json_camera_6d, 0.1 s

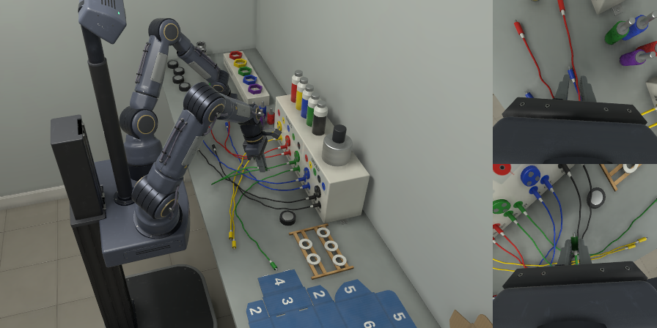R 59 11 1743, 24 79 56, -26 61 -74, 13. L -84 -228 2149, 10 48 87, 96 17 -20, 21. Base. Camera 1301, 0 -76 -65
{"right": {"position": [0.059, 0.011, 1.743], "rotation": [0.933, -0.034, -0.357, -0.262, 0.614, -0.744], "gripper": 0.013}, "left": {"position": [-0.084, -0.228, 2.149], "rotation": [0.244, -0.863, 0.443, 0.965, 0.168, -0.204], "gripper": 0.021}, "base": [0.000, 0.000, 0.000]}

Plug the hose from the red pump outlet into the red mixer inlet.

{"right": {"position": [0.075, -0.027, 1.781], "rotation": [0.962, -0.133, -0.237, -0.099, 0.640, -0.762], "gripper": 0.000}, "left": {"position": [-0.117, -0.252, 2.184], "rotation": [0.117, -0.878, 0.464, 0.992, 0.080, -0.099], "gripper": 0.021}, "base": [0.000, 0.000, 0.000]}
